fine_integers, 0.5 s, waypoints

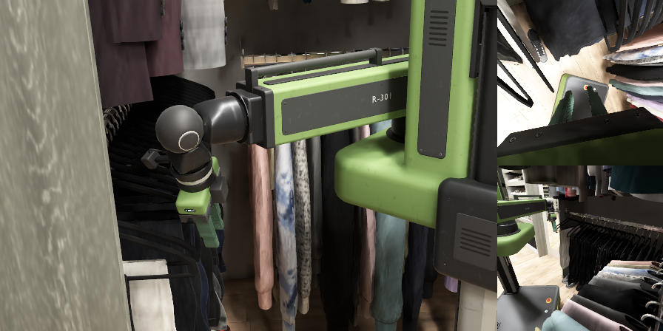R 252 404 834, 20 -39 -90, 46 -77 43, 30. Camera -500 1072 1331, 66 -67 -35, -73 -69 -5
25207,40400,83370,26024,7113,1290,2992

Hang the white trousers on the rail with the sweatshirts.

22996,42215,83082,26020,8114,1522,2992
